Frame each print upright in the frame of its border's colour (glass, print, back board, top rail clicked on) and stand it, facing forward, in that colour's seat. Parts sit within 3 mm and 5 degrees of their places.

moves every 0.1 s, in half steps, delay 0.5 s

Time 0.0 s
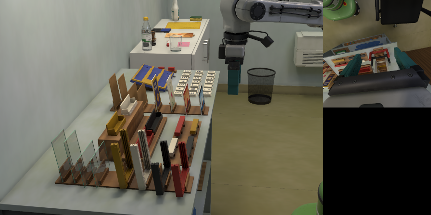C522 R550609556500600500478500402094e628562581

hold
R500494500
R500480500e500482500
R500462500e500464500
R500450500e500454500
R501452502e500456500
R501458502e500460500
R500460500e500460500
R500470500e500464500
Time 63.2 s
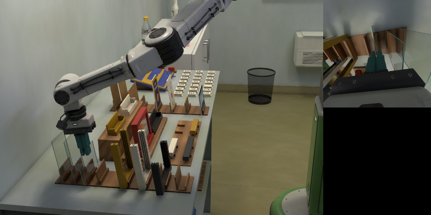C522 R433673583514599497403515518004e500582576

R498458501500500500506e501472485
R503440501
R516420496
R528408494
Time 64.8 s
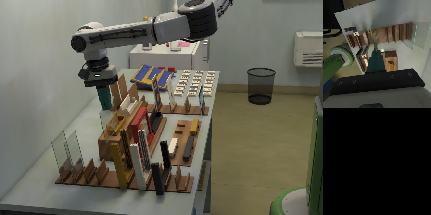C522 R457631579513599497403514518001e526558555

R560550488
R538548492e532520505
R518538497e511510502
R508526499e503508501
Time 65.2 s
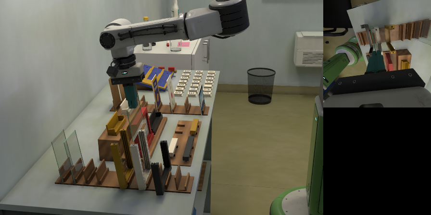C522 R475629576513599497403514518001e547556550

hold
hold
hold
R499502498
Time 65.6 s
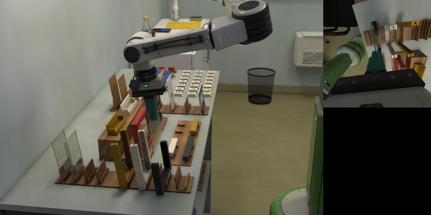C522 R492640573513599498403514518001e560561551

R501506497
R501510497
R502508499
R502508499
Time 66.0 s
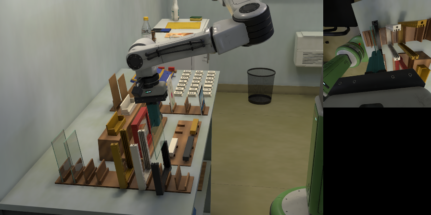C522 R493644573514599498403514518001e560562551

R502508499
R502510499
R503508501
hold
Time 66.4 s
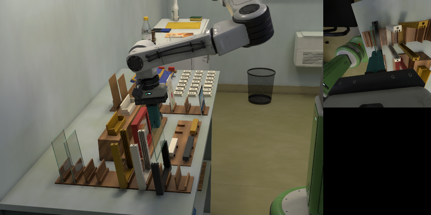C522 R493645572514599498403514518001e560562551

R500500500
hold
hold
hold
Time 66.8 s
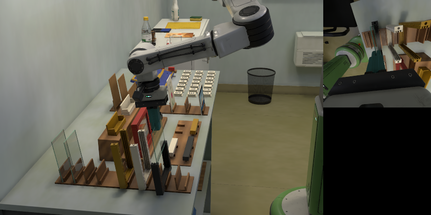C522 R493647572514599498403514518001e561564552

R502514499
R504532500
R506548500
R508556499
R509562496
R508562499
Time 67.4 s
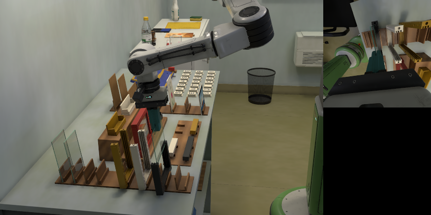C522 R493648572514599498403514518001e561564552

R508552499
R506538498
R503522501
R500512500
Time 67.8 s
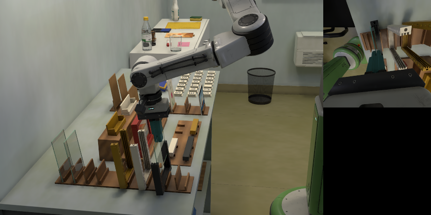C522 R495659572514599498403514518001e561569553

hold
hold
hold
R500500500500500500519
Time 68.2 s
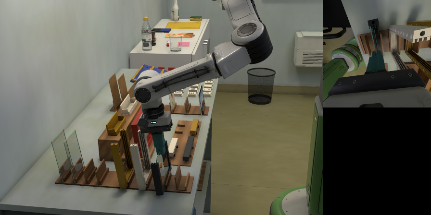C522 R496669572514599498403514518001e561576555

hold
hold
hold
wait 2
R500492500
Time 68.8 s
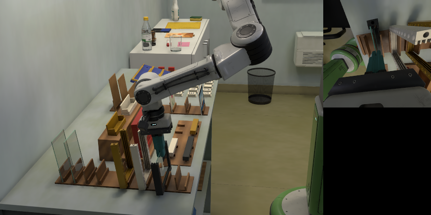C522 R496670571514599498403514518001e561577555

R500484500
R497472503
R496460506
R494450519
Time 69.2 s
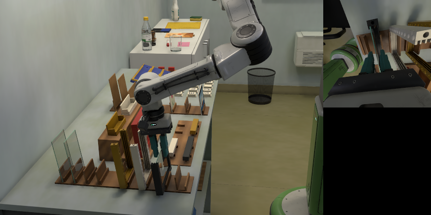C522 R496670571514599498403514518020e561577555

R499446541
R501450566
R506462590
R510478605
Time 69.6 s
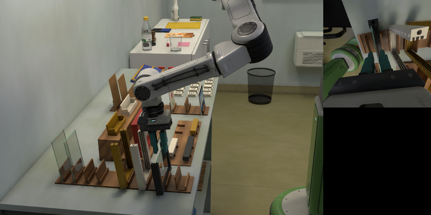C522 R495666572514599497403514518020e561575555

R513492613
R516502614
R517508613
R517512611
